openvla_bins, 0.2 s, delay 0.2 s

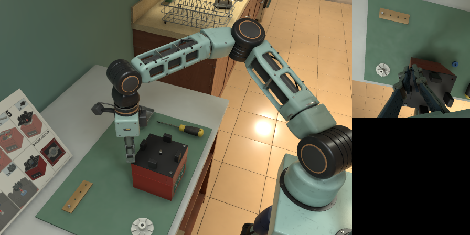R -138 112 880, -5 75 66, -11 -67 74, 7. Base. Camera 855, 5 -74 -67

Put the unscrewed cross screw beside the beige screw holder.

98 146 131 124 190 183 0 128 128 128
